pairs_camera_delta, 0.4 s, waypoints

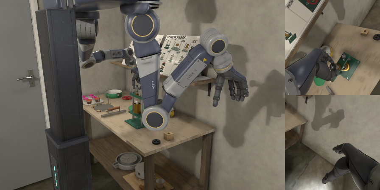R 294 18 827, 1 96 28, 80 -17 57, 96, tips 15 -12 123, 21 106 124, 4 106 125, -13 107 122, -28 104 102. L -35 -51 1579, -22 95 24, -96 -17 -23, 13, tips 16 -27 124, 15 -65 125, 7 -45 63, -10 -42 56, -22 -42 51. Base. Camera 656, -1 -96 -28

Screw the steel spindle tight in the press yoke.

R: position x=+0 y=+0 z=+1 | L: position x=-2 y=+1 z=+0 rotation rx=-0.3 ry=+50.5 rz=+14.6 grip=-13 thumb thumb_x=-1 thumb_y=-17 thumb_z=-5 index index_x=+2 index_y=+16 index_z=-5 middle middle_x=+0 middle_y=+0 middle_z=+0 ring ring_x=+0 ring_y=+1 ring_z=+1 little little_x=+1 little_y=+1 little_z=+0 | base forward=+0 left=+0 turn_left=+0.0
